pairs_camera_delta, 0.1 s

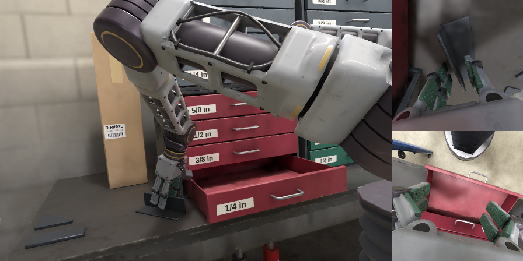R 305 -46 795, 8 99 13, -94 12 -31, 112. L -103 212 827, -25 92 30, -49 14 -86, 38. Camera 329, -8 -99 -13

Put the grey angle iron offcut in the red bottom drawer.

R: position x=+1 y=+0 z=+0 rotation rx=+0.0 ry=+0.0 rz=+0.1 | L: position x=-2 y=+5 z=+2 rotation rx=+0.2 ry=+0.1 rz=+0.1
